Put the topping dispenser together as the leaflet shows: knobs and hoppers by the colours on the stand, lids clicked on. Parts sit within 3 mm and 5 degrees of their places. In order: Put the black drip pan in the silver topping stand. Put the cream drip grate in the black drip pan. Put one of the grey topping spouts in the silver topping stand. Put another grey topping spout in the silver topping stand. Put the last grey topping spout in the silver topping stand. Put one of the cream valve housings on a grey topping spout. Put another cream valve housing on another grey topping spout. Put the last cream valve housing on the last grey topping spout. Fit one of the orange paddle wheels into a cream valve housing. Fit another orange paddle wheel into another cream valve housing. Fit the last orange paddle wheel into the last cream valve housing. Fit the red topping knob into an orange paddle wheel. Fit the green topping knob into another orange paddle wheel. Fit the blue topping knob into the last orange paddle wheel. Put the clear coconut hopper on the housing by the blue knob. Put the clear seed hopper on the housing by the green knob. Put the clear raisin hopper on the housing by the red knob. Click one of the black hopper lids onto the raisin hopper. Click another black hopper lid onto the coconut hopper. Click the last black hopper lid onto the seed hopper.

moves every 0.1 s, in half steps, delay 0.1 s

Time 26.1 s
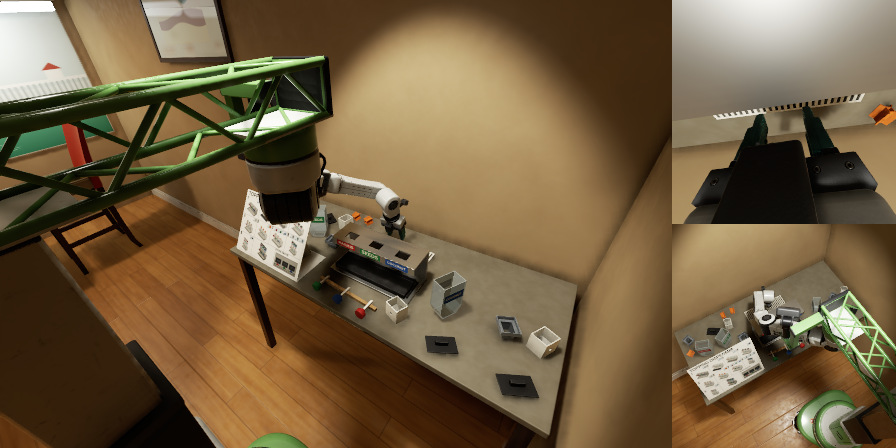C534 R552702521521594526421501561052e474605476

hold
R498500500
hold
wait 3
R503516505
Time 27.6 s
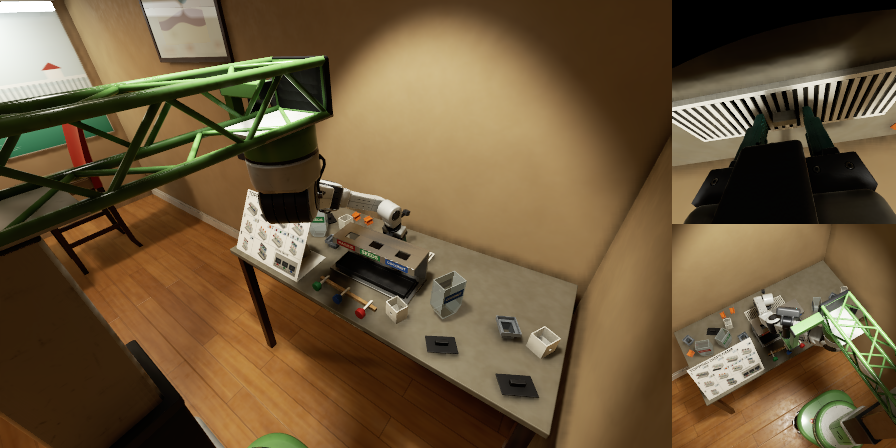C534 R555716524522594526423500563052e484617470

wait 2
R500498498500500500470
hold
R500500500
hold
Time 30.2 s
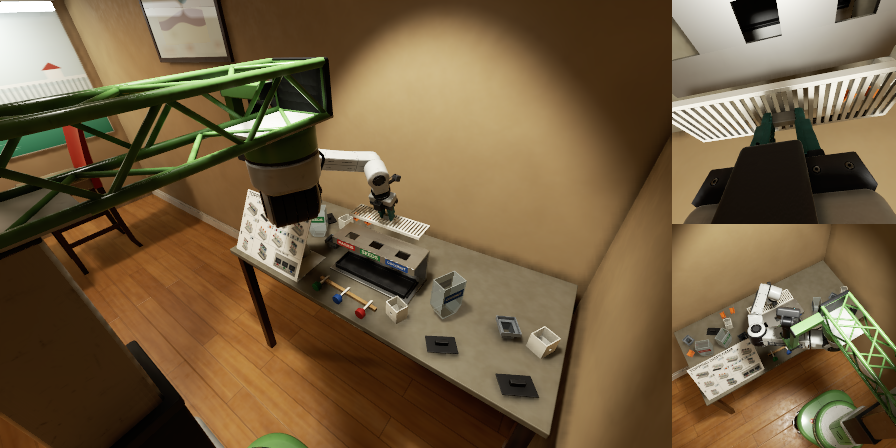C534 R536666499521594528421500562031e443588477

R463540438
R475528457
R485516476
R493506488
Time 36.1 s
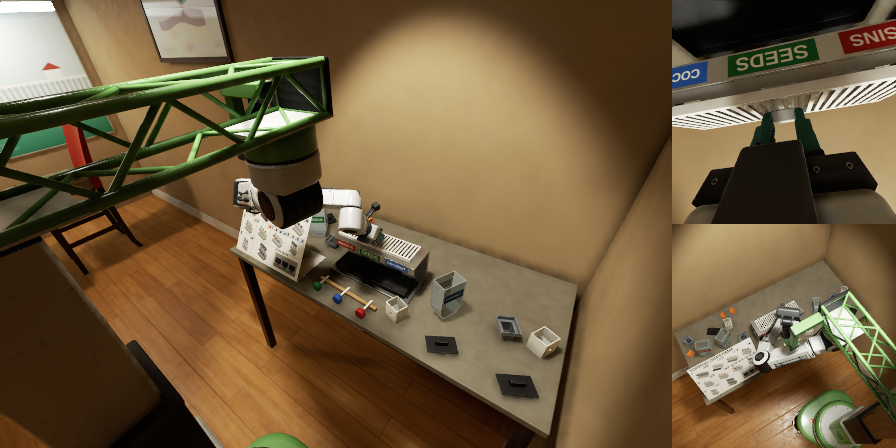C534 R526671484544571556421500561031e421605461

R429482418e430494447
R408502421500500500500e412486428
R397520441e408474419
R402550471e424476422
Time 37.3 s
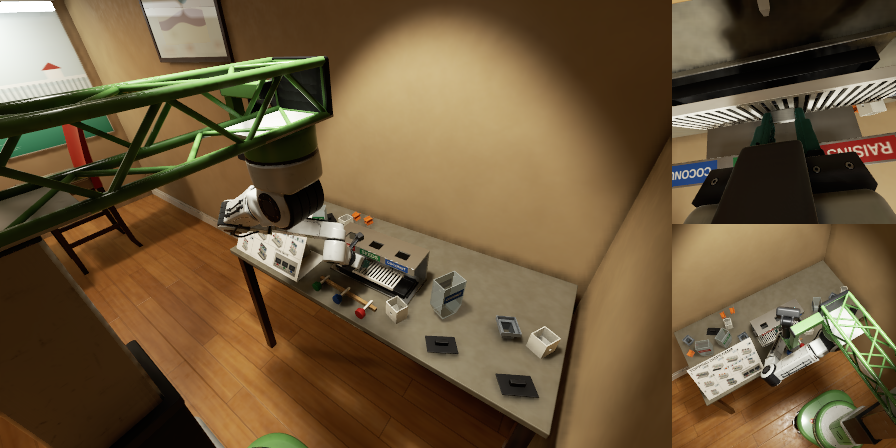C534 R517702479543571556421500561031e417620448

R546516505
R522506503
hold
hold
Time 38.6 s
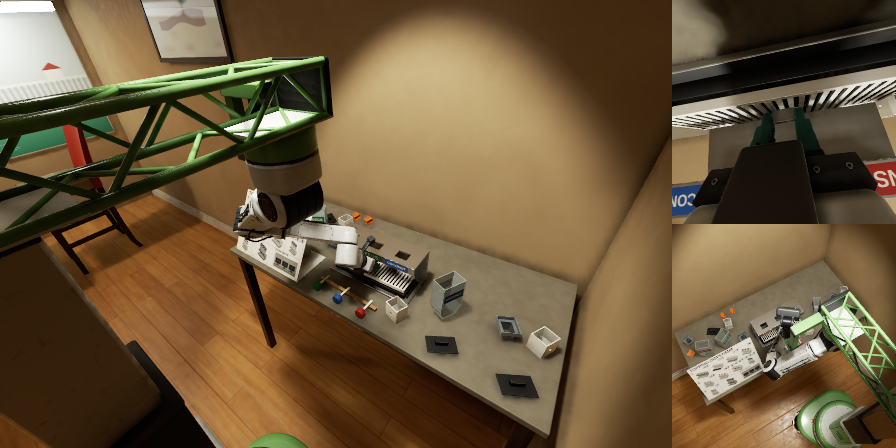C534 R523706480544571556421500561031e423625449

R500510500
R500510498
R500510498
R498510500
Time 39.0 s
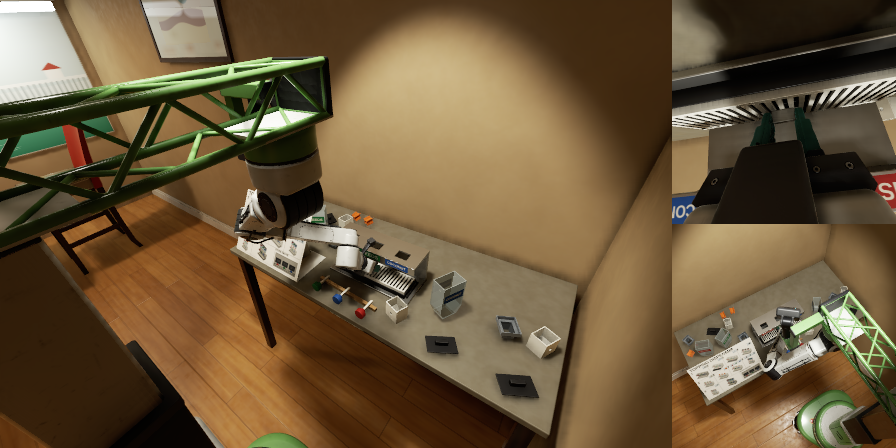C534 R523708480544570556421500562031e424626448

R498510501
R500512500
R500510498
R500506498
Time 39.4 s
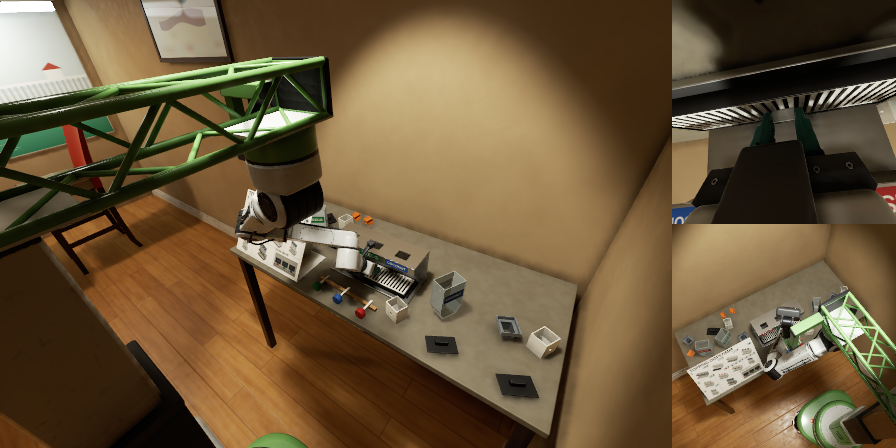C534 R523711480544571556421500561031e424627448

R500498500
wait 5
R500500500500500500540
R500500500500500500540
R500500500500500500540
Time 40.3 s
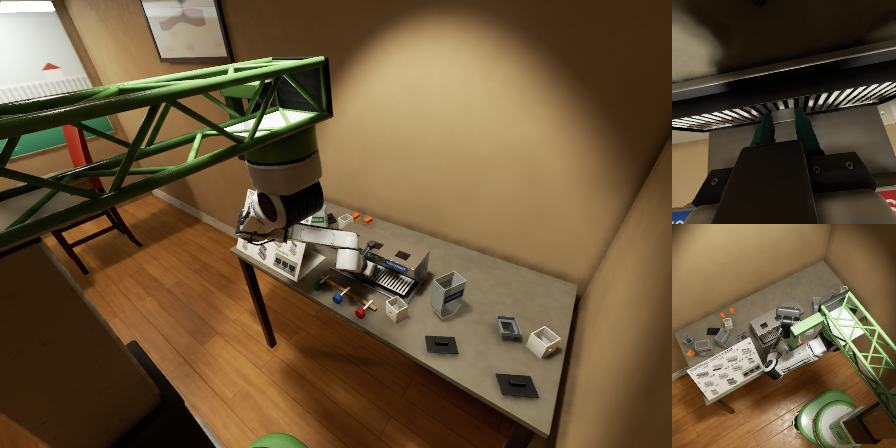C534 R523711480544570556421500561031e424627448

R500500498500500500540
R500500498500500500540
R500498500500500500533
hold
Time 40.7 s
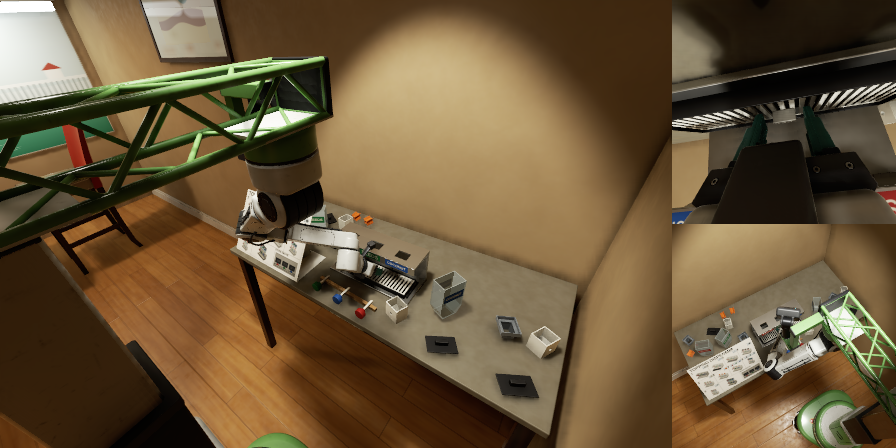C534 R523711480544570556421500561058e424627448

hold
hold
hold
R499498498
R489482485
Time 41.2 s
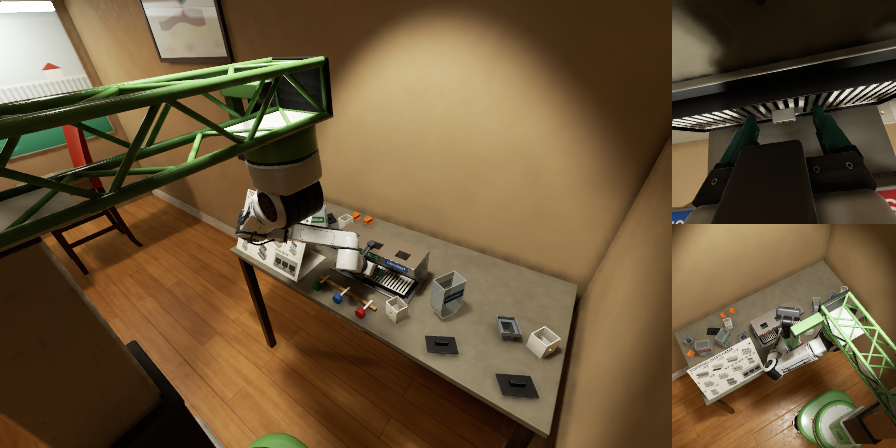C534 R523711480544570556421500561077e424627448

R475460467
R461438450
R451422437e435460472
R446412432e431452469
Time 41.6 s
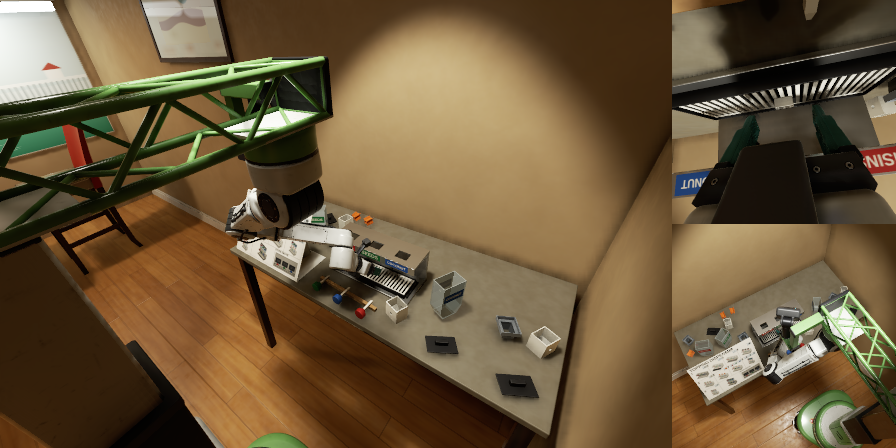C534 R516699470544570556421500561077e414621445

R448408434497500503500e440444478
R473426467487500511500e480440524
R503450507475500519500e530438575
R523466532468500523500e564436601
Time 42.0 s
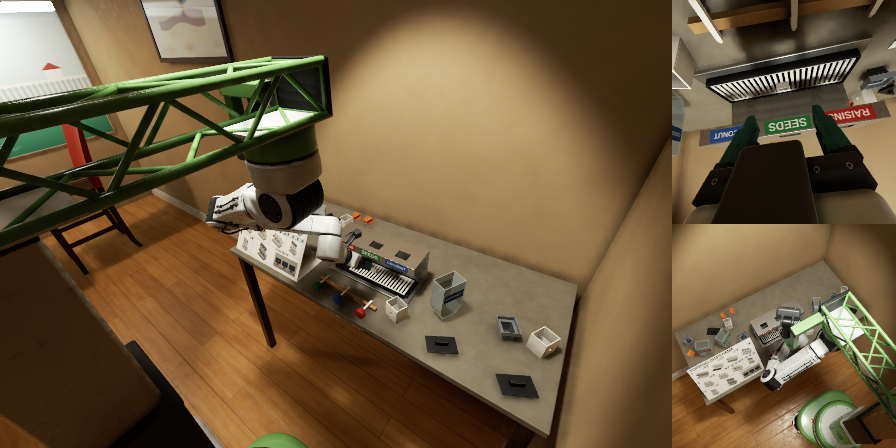C534 R509684462540576551421500561077e407612444

R530470540467500525500e575432600
R532468540467500525500e578432586
R530468538467500525500e578436572
R529468536467500525500e575444559
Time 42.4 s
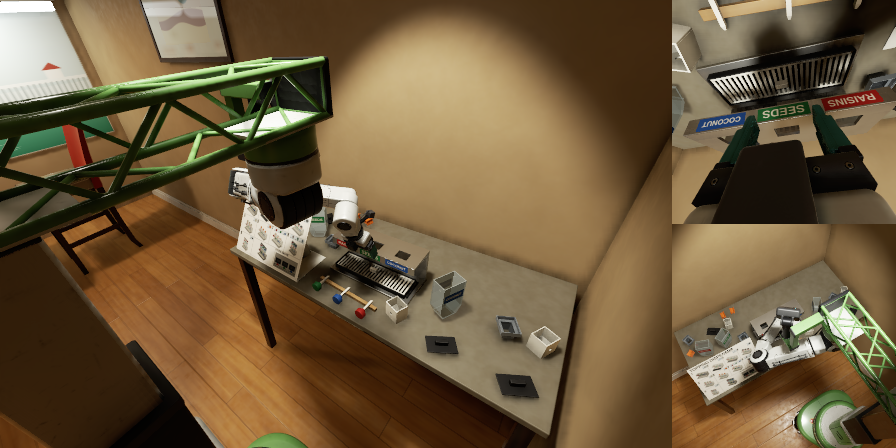C534 R515677471522593529421500561077e425595467

R529468536467500525500
R527468533468500523500
R524472530470500522500
R517478523478500515500
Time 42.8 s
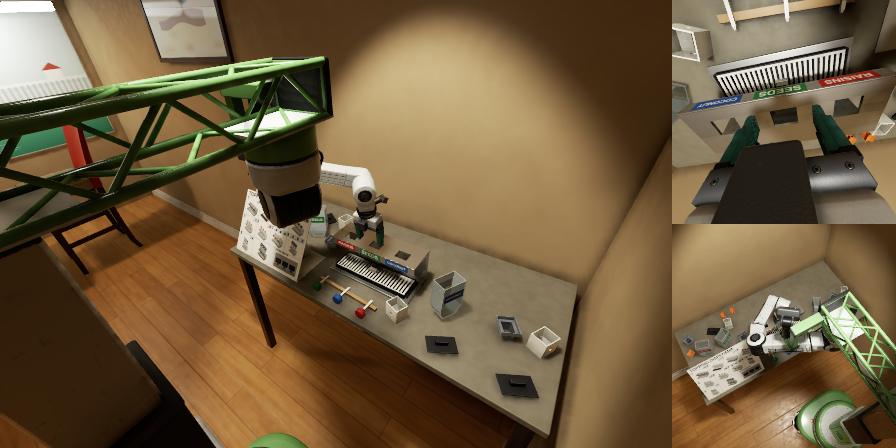C534 R521671479505600507421500562077e439586476

R513484515486500509500
R504492507493500504500
hold
hold
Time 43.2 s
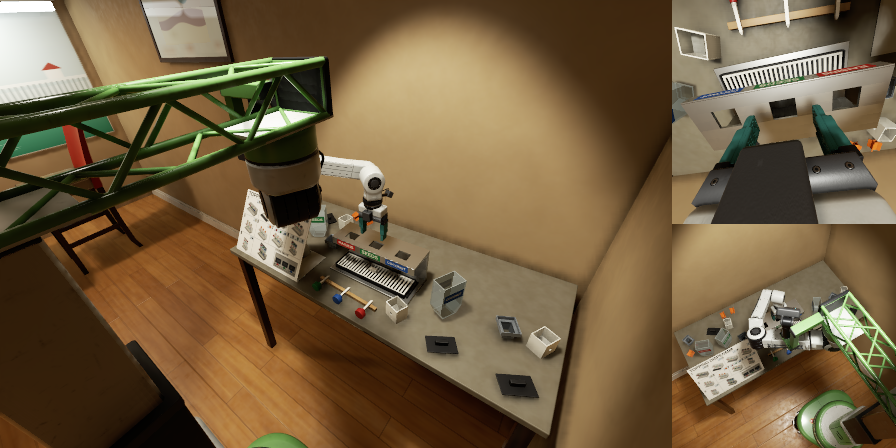C534 R523668481500600500421500562077e443586477

hold
Re499510498
Re493522494
hold
hold
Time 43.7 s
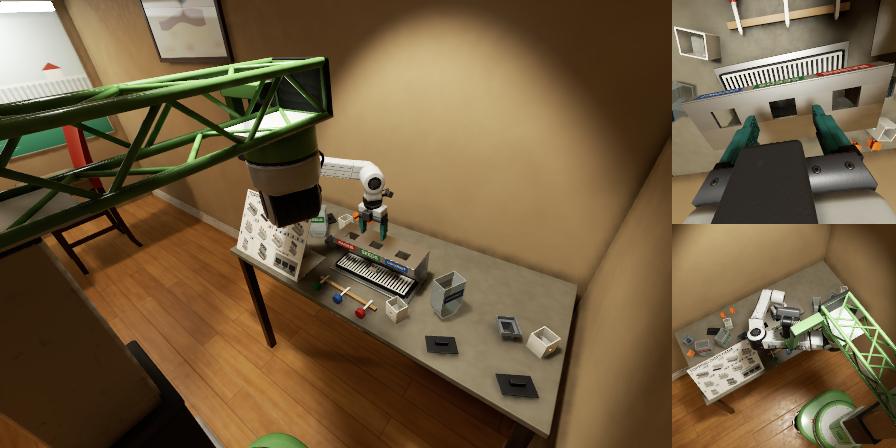C534 R523669481501600500421501562077e442588476

hold
B501501501
B504503504
B508506509
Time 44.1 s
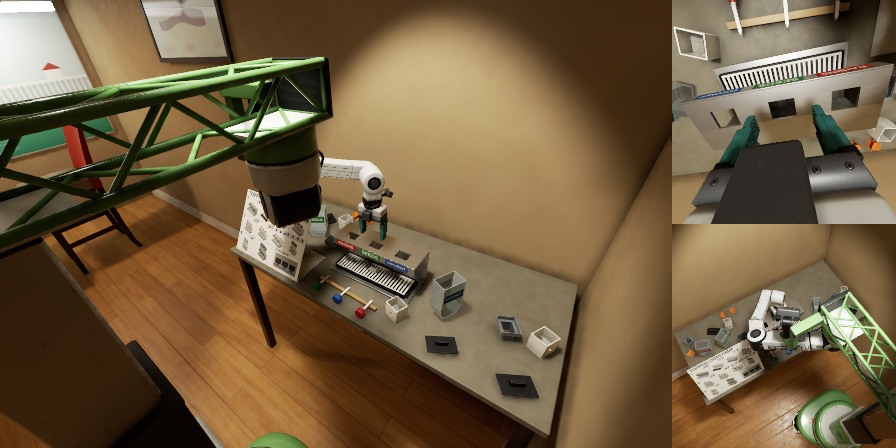C534 R522669482501600500421500561077e442588477

B513510514
B517514519
B521517523
B525519527
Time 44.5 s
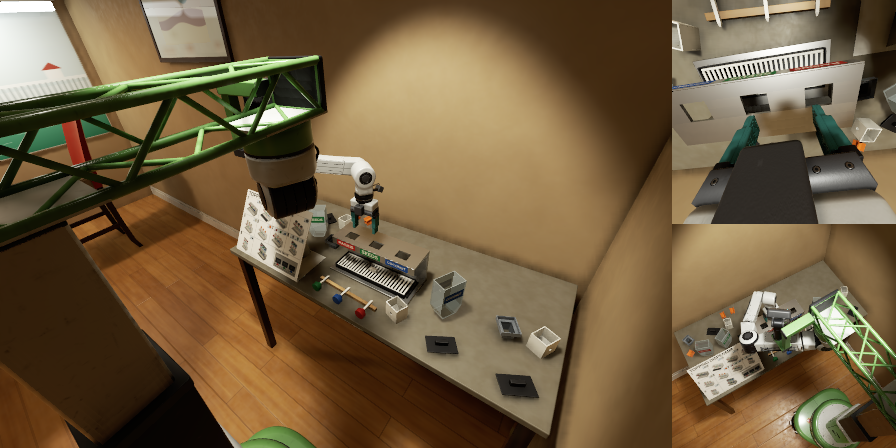C534 R512669497501600500418500557077e433588488

B528521531
B530524534
B532527536
B535528538
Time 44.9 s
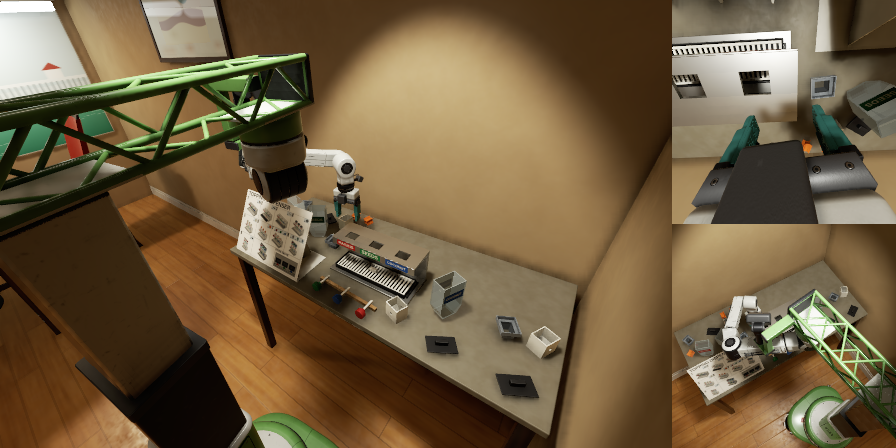C534 R494669522501600500412500548077e416588505

B536529540
B537530541
B537530541
B537530541
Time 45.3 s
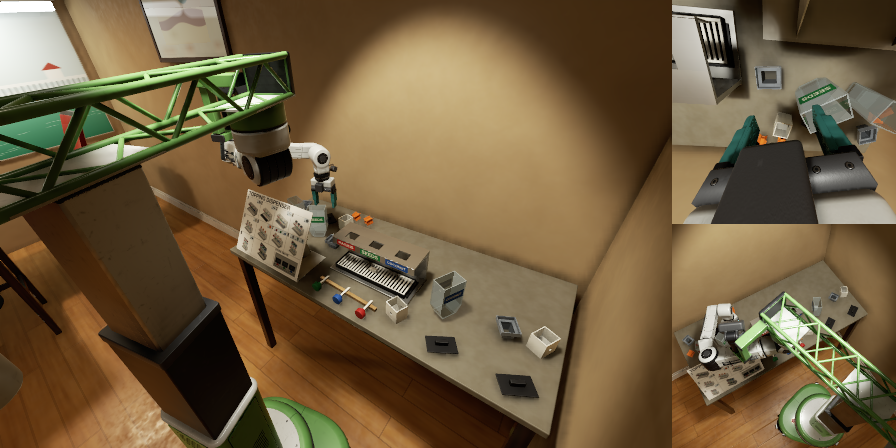C534 R471669547501600500408500538077e399588519

B536529541
B535528539
B533527537
B531525534
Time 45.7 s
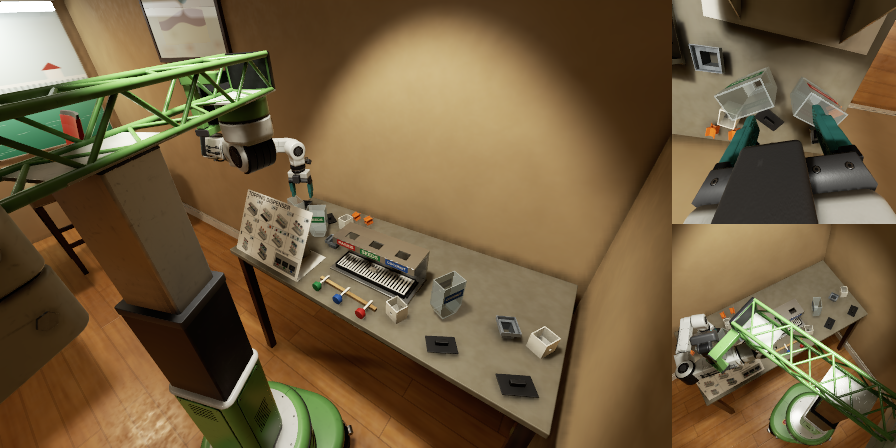C534 R443669572501600500404501527077e374588535

B528522531
B525520528
B522517524
B518514520
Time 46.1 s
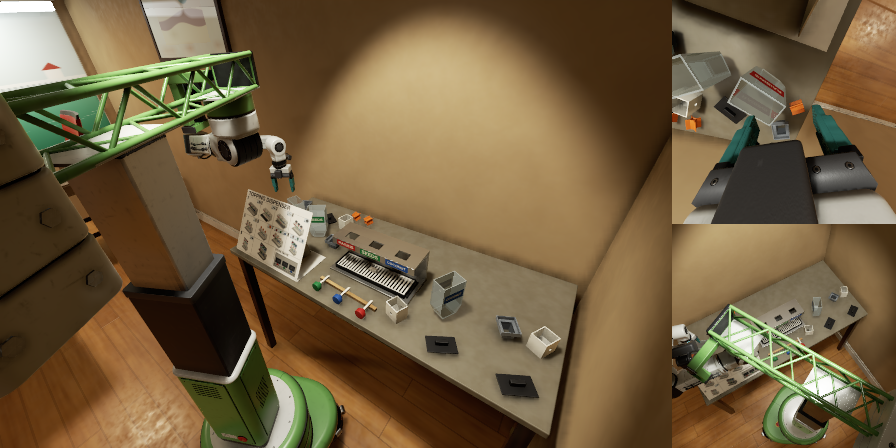C534 R417669590501600500401501517077e349588548

B513511515
B509507510
B505504506
hold
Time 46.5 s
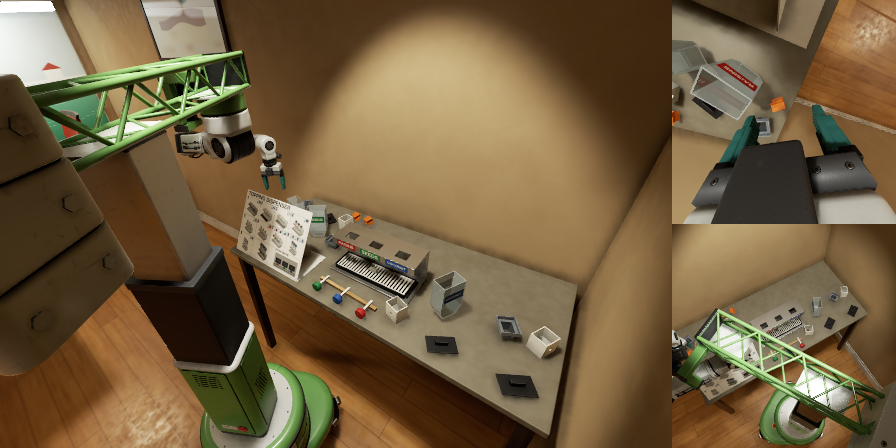C534 R408669595501600500401501513077e342588550

hold
hold
hold
hold
R517510517500502500500
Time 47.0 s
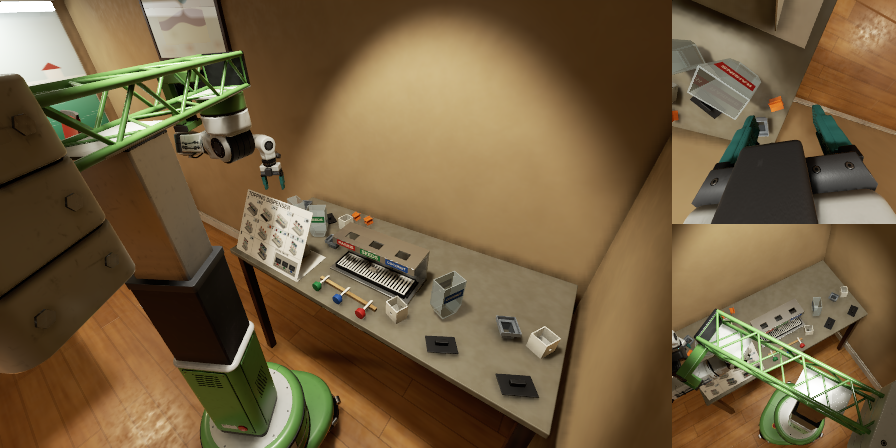C534 R408669595501600500401500513077e341588551

R538524536500504500500
R559538554500506500500
R571546565500508500500
R578550572500508500500
